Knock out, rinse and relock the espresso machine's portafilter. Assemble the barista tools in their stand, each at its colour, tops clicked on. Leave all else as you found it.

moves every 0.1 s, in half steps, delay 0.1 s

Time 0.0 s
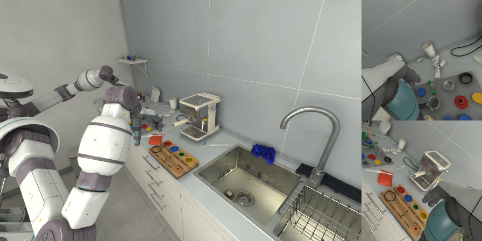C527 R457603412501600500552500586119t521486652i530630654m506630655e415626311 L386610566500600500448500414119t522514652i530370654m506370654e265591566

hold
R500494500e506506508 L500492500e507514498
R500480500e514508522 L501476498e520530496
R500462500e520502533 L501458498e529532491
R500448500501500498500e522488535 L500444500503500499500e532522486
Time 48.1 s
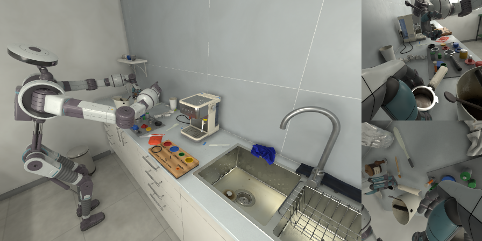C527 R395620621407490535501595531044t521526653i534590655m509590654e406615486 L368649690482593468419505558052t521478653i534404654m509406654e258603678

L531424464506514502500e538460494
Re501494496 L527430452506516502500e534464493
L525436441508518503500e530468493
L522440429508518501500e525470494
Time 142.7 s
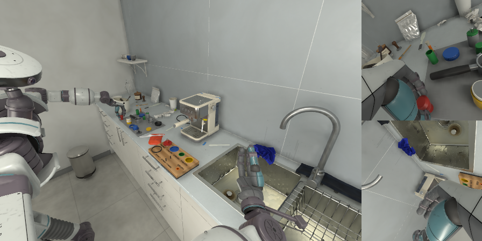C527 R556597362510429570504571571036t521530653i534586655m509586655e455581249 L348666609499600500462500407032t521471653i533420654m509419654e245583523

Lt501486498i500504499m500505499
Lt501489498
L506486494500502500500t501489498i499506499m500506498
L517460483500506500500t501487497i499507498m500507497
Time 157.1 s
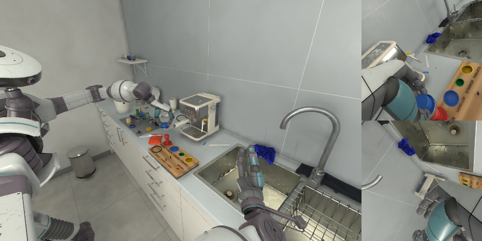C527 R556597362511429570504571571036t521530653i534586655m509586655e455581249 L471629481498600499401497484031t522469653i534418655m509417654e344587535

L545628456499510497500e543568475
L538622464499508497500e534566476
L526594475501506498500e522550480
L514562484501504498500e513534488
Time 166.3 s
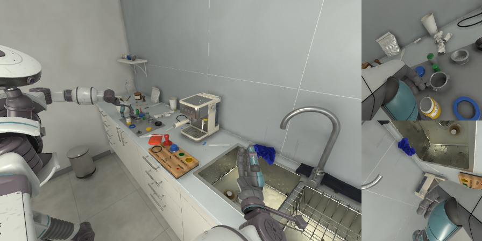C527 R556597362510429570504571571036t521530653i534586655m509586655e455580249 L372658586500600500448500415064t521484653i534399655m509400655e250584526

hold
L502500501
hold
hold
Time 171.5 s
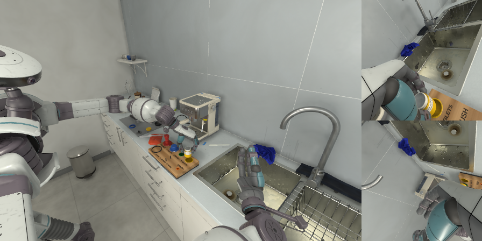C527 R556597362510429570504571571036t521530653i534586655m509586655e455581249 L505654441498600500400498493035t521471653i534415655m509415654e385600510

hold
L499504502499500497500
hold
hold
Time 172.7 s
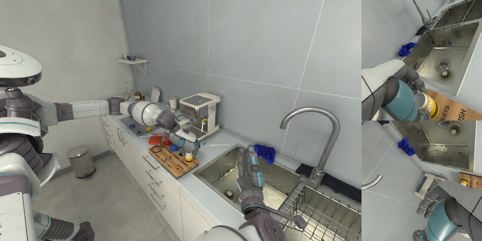C527 R556597362510430570504571571036t521530653i534586655m509586655e455581249 L505658441499600501400499493036t521471653i534415655m509415654e386603508

L499522502
L500526500
L500524500
L501520498
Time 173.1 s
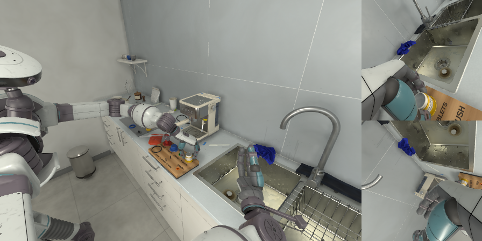C527 R556597362510430570504571571036t521530653i534586655m509586655e455581249 L505663441499600501400499493036t521471653i534415655m509415654e386606508

L501512498
hold
hold
hold
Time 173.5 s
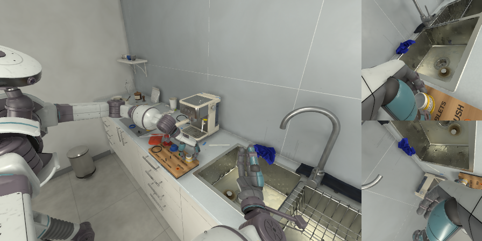C527 R556597362510429570504571571036t521530653i534586655m509586655e455581249 L505665441500600501400500493035t521471653i534416655m509415654e386607507

hold
Lt501490498i499505499m500505499
Lt500498500i500501500m500501500
Lt500501500i500499500m500499500
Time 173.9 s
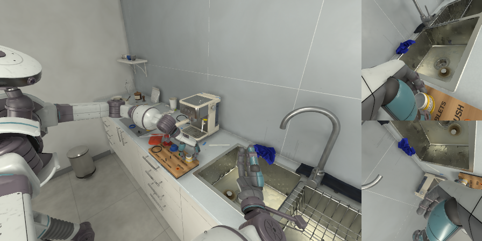C527 R556597362510429570504571571036t521530653i534586655m509586655e455581249 L505665441500600501400500493036t521472653i534415655m509415655e386607507

hold
Lt500501500i500499500m500499500
L500502500i500499500m500499500
Lt500504500i500496500m500496500
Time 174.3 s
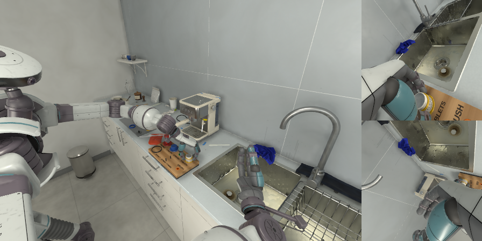C527 R556597362510430570504571571036t521530653i534586655m509586655e455581249 L505665441499600501400500493040t521474653i534414655m509413655e386607507

Lt500508500i500491500m500491500
Li500491500m500491500
Lt501504500m500495500
Lt501500500
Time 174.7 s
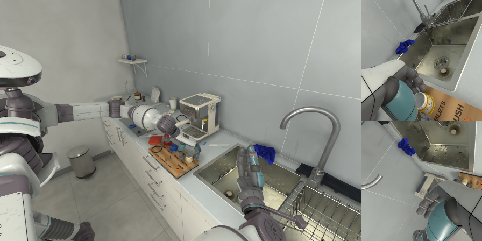C527 R556597362510429570504571571036t521530653i534586655m509586655e455581249 L505665441499600501400500493055t521481653i534405655m509404655e386607507

hold
L500496500
L500486500
L500470500e502478505
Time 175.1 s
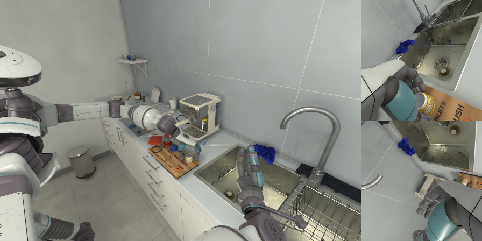C527 R556597362510429570504571571036t521530653i534586655m509586655e455581249 L505664441499600501400500493056t522480653i534404655m509404655e386607507

L500450500e504466506
L500448500
L500466500
hold
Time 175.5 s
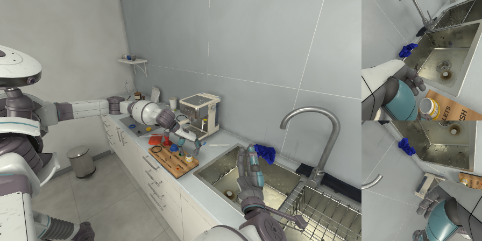C527 R556597362510429570504571571036t521530653i534586655m509586655e455581249 L505655441500600501400500493056t522480653i534404655m509404655e386602508

hold
hold
hold
hold
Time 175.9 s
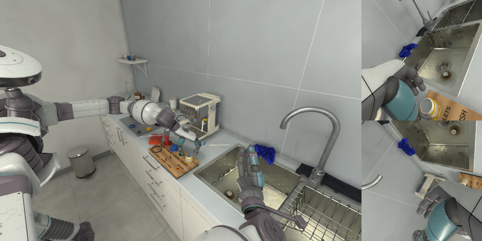C527 R556597362510430570504571571036t521530653i534586655m509586655e455581249 L505655441499600501400500493056t522480653i534404655m509404655e386601508

hold
L484470522500496500500t500502500i500499500m500498500
L467438546500492500500t500505500i500495500m500495500
L446414575500488500500e443452554
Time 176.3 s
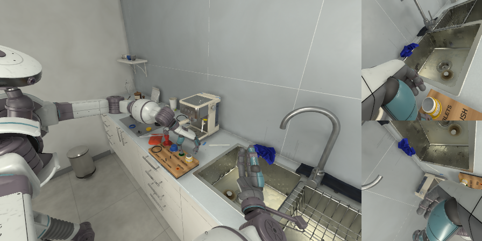C527 R556597362511429570504571571036t521530653i534586655m509586655e455581249 L503652443499600501400500492057t522481653i534403655m509403655e386601509

L431416588500484500500e430450560
L425416599500482500500e419452563
L425422601499482502500e416458558
L426428601499482502500e414462553
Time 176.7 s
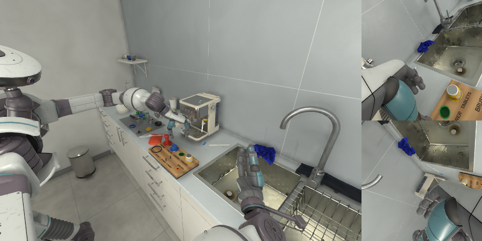C527 R556597362510430570504571571036t521530653i534586655m509586655e455581249 L490635461500600501402501481065t521485653i534399655m509399655e372592521

L425438605499482502500e409466549
L419458610499480502500e401478546
L416476615499480502500e394486542
L414508614499480502500e390502536
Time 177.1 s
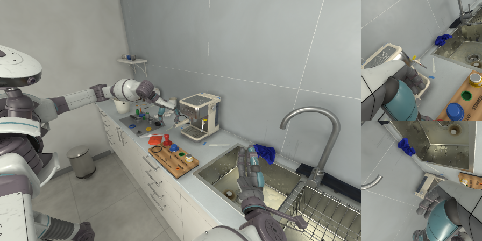C527 R556597362510429570504571571036t521530653i534586655m509586655e455581249 L474623483500600500405500468065t521485653i534399655m509399655e353585532

L418528613499480502500e390510529
L419550610501480503500e395520523
L422558608502480501500e395522516
L423568605500480500500e399524511
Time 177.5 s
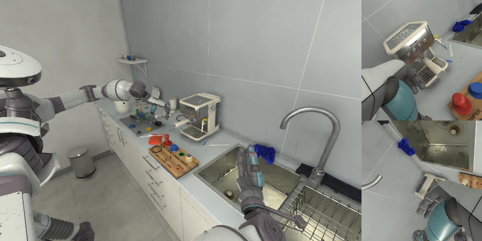C527 R556597362510430570504571570036t521530653i534586655m509586655e455581249 L457630506500600500411500455065t521485653i534399655m509399655e330587538

L424572603500482500500e403522506
L424578603499482502500e406524501
L424574603500482500500e410520496
L424578603500482500500e415516494
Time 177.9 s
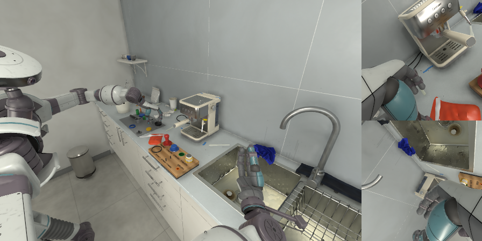C527 R556597362510429570504571571036t521530653i534586655m509586655e455581249 L442645527500600500418499443065t521485653i534399655m509399655e310592540

L425578599500482500500e422516492
L432572591500482500500e435514492
L443564578502486501500e449510493
L463546551502490501500
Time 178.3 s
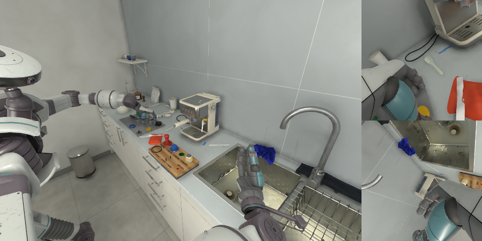C527 R556597362510430570504571570036t521530653i534586655m509586655e455581249 L427660546500600499425499434065t521485653i534399655m509399655e294595538

L483524526
L496512505
hold
hold
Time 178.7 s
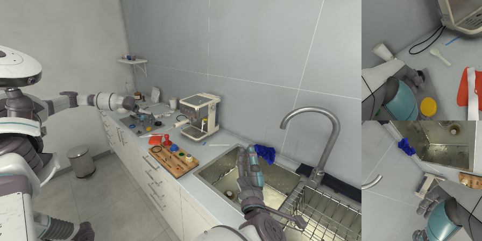C527 R556597362510430570504571571036t521530653i534586655m509586655e455581249 L424665552499600500427500431065t521485653i534399655m509399655e289596538

hold
L499510502t500497500i500502500m500502500
L499522502t500494500i500505500m500505500
L500532500t500494500m500505500
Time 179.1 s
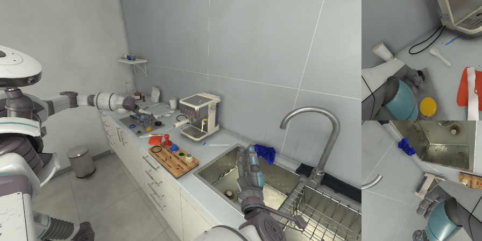C527 R556597362510429570504571571036t521530653i534586655m509586655e455581249 L424666552499600500427500431063t522483653i534400655m509400655e290597538

L500532500t500495500i500505500m500505500
L500528500t500496500i500505500m500506500
L500518500t500496500i500506500m500506500
L500508500t500496500i500506500m500506500
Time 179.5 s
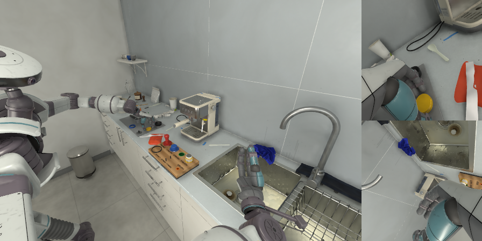C527 R556597362510430570504571571036t521530653i534586655m509586655e455581249 L424672552499600500427499431050t522477653i534407655m509407655e290599537

Lt500496500i500506500m500506500
Lt500496500i500506500m500506500
Lt500495500i500506500m500506500
Lt500494500i500506500m500506500
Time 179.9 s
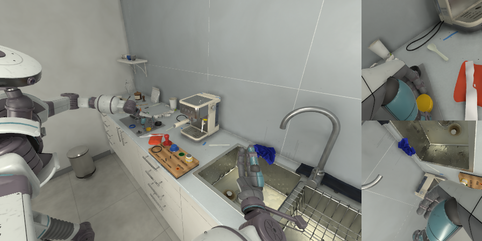C527 R556597362510429570504571571036t521530653i534586655m509586655e455581249 L424673552499600500427499431041t522475654i534414655m509415655e290600537

Lt500498500i500506500m500500499
Lt500495499i499502499m500502499
Lt500489498i499503499m500504498
L501500498t501483497i499506498m500507498
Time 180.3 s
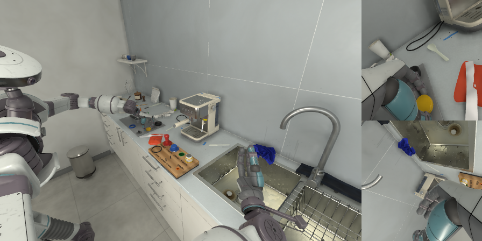C527 R556597362510429570504571571036t521530653i534586655m509586655e455581249 L424673552499600500427499431038t522475654i534417655m509416655e290600537

L505484493500502500500t501482497m500507498
L515462480501504498500i499508498m500508497
L539436450501508498500e525482507
L559420421500514500500e552480510
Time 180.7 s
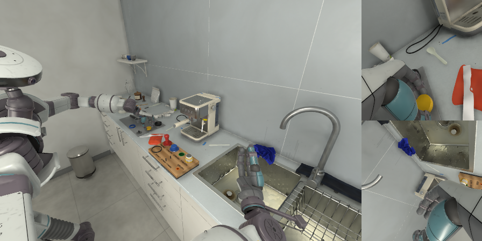C527 R556597362510430570504571571036t521530653i534586655m509586655e455581249 L426668549500600500426500433036t522473654i534417655m509417654e291599537

L574414403499518502500m500508498e571480510
L577418400499518502500e580482509
L576420397499518502500e585480506
L574422399499518502500e590480504
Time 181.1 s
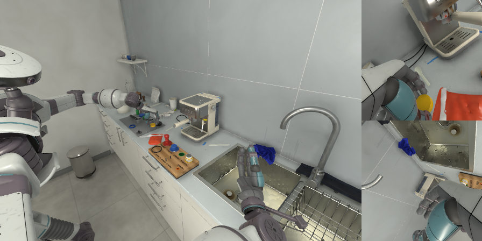C527 R556597362510429570504571571036t521530653i534586655m509586655e455581249 L440651530500600500419500442036t522473654i534417655m509417655e303595539

L575418399500518500500e594476499
L575420399498518499500e595478495
L577422400498518499500e601472491
L576432397499518502500e605472486
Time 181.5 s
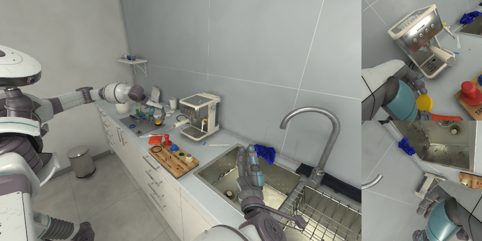C527 R556597362510429570504571571036t521530653i534586655m509586655e455580249 L455634509500600500412500453036t522473654i534417655m509417655e322590539

L579440394499520502500e609474479
L582450393498520499500e609478472
L581482389498520499500e607492465
L583506389500520500500e605504460
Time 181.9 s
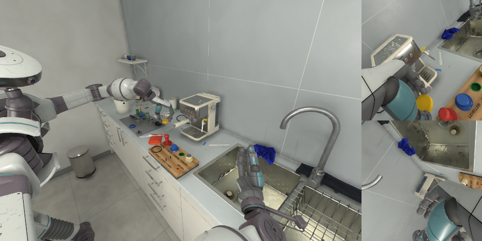C527 R556597362510430570504571571036t521530653i534586655m509586655e455581249 L472623487498600499406498465036t522473654i534417655m509417655e344585535

L581536390500520500500e601518455
L579560396498518499500e593532452
L575572399498518499500e585540449
L574578403499518497500e583544444
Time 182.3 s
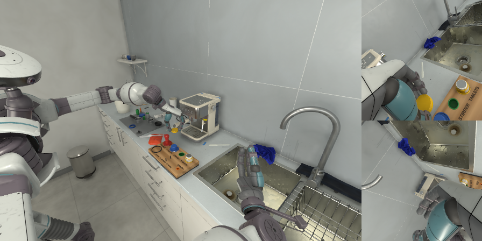C527 R556597362510429570504571571036t521530653i534586655m509586655e455581249 L488631465498600499402497478036t522473654i534417655m509417655e365588526

L572584404501518498500e577546442
L567582411501516498500e572544440
L552568431499512497500e553538451
L535550455499508497500
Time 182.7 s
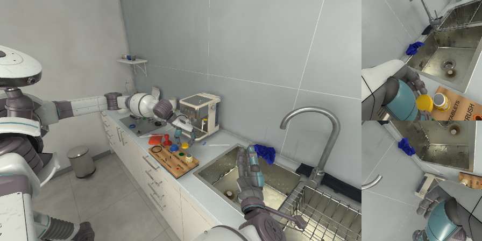C527 R556597362510429570504571571036t521530653i534586655m509586655e455581249 L502647446497600500401497490036t522473654i534417655m509417655e382596513

L518530479
L506520489
hold
L500504500
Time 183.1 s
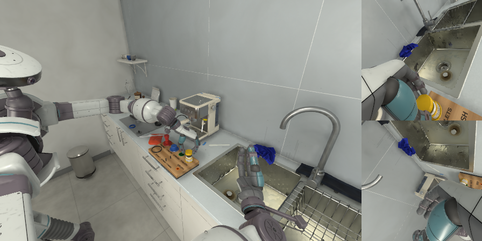C527 R556597362510429570504571571036t521530653i534586655m509586655e455581249 L505653441498600499400498493036t522473654i534417655m509417655e387600508

hold
hold
hold
hold
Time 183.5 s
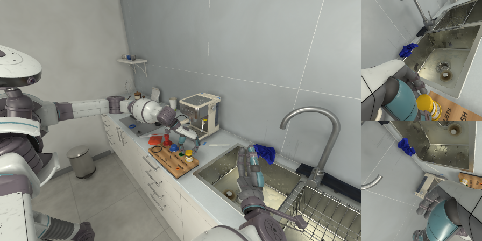C527 R556597362510429570504571571036t521530653i534586655m509586655e455581249 L506653441498600499400498493036t522473654i534417655m509417655e387601508

hold
hold
L500510500502502501500
L501520498503502503500
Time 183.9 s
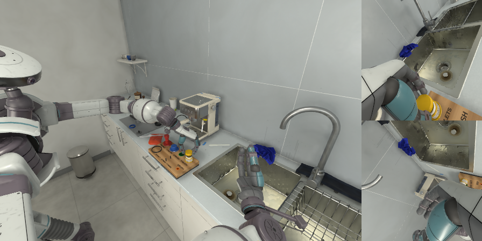C527 R556597362510429570504571571036t521530653i534586655m509586655e455581249 L505653441498600499400498493036t522473654i534417655m509417655e387601508

L501524498503502503500
L501518498
L500516500
L500516500
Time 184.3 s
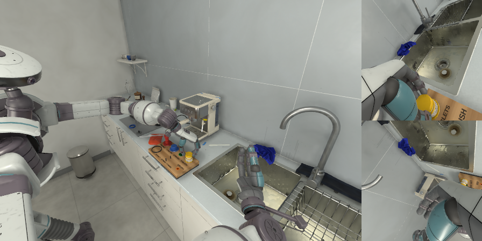C527 R556597362510429570504571571036t521530653i534586655m509586655e455581249 L506658441497600501400497494036t522473654i534417655m509417655e388602507

hold
L500504500
hold
hold
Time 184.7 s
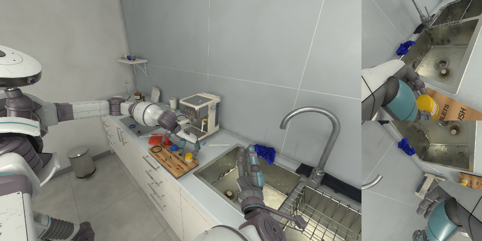C527 R556597362510429570504571571036t521530653i534586655m509586655e455581249 L505659441497600501400497494036t522473654i534417655m509417655e387603507

L500506500t501488498i499505499m500506499
L500510500t500497500i500502500m500502500
L500510500t500501500i500499500m500499500
hold
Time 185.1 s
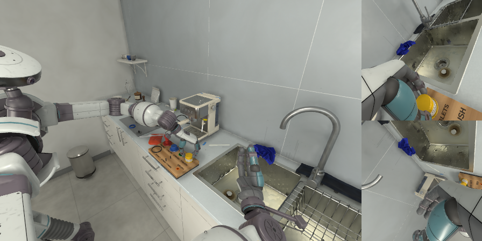C527 R556597362510429570504571571036t521530653i534586655m509586655e455581249 L505660441497600501400497494037t522474654i534416655m509417655e387604507

Li500499500m500499500
Lt500501500i500499500m500499500
Lt500496500i500501500m500501500
Li499505500
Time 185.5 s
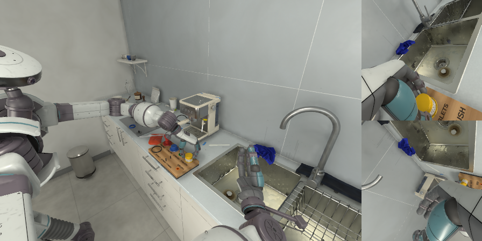C527 R556597362510430570504571571036t521530653i534586655m509586655e455581249 L506661441497600501400497494040t522476654i534415655m509415655e387604507

Lt500496499
Lt501485497i499506498m500507497
Lt503467490i498514495m499515494
Lt505452482i497522492m499522490
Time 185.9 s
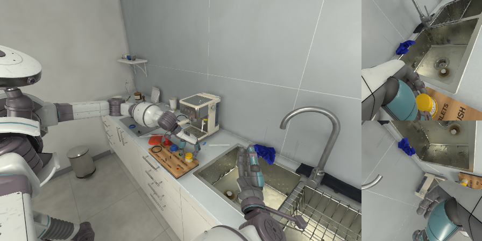C527 R556597362510429570504571571036t521530653i534586655m509586655e455581249 L505661441497600501400497494036t522473654i534417655m509416654e387604507

Lt505452481i497523492m499522490
L500506500t505453482i497524492m499523490
L500516500e501502498
L500524500e501506498
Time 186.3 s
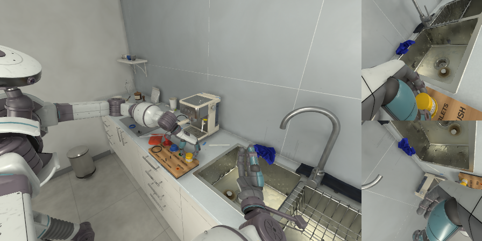C527 R556597362510429570504571571036t521530653i534586655m509586655e455581249 L506661441497600501400497494034t522471653i534417654m509417654e387604507

L500532500e501512498
L500536500
hold
L500520500
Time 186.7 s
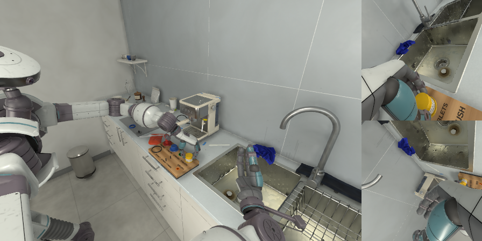C527 R555597362510429570504571571036t521530653i534586655m509586655e455581249 L505662441498600501400498494034t521471653i534418654m509417653e387604507

L500504500
L500492500
L500484500
L500484500
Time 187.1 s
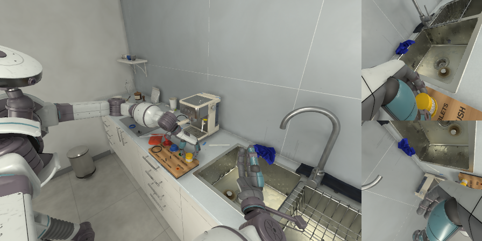C527 R556597362511430570504571571036t521530653i534586655m509586655e455581249 L506661441497600501400497494034t521471653i534417654m509417654e387604507

hold
hold
L501500498
hold
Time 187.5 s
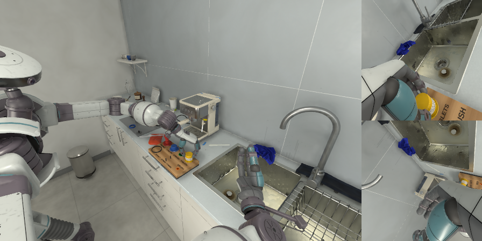C527 R556597362510429570504571571036t521530653i534586655m509586655e454581249 L505659441497600501400497494034t521471653i534417654m509417654e387603507

Lt504457485i497520493m499520492
L500506500t502479495i498509498m499509497
L500516500t500501500i499500500m500501500
L500516500i500499500m500499500
